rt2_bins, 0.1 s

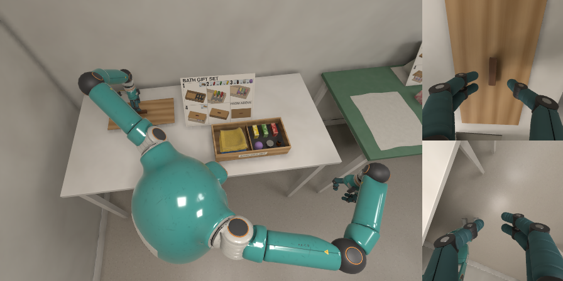R 529 -412 176, 1 1 -100, 0 -100 -1, 30, tips 0 -24 145, 12 23 147, -12 23 147. L 143 695 87, -1 0 -100, 57 82 -1, 50, tips 0 34 145, 12 -33 147, -12 -33 146. Base. Camera -65 -248 1101, 32 39 -86, 75 -66 -2

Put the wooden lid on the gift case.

0 128 128 128 128 128 128 194 128 128 128 128 128 128 128 128 128 128 128 123 128 128 128 173 128 128 128 128 128 128 128 128 128 128 128 128
